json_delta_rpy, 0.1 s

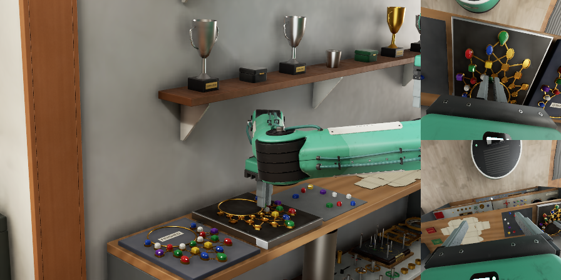R 402 -135 313, 0 0 -100, 0 100 0, 110. L 629 252 58, 0 0 -100, 0 100 0, 12. Camera -387 1483 671, 68 -68 -27, -71 -71 2

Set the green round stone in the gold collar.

{"left": {"position": {"x": -0.3, "y": 2.2, "z": -0.3}, "grip": 0.00}}
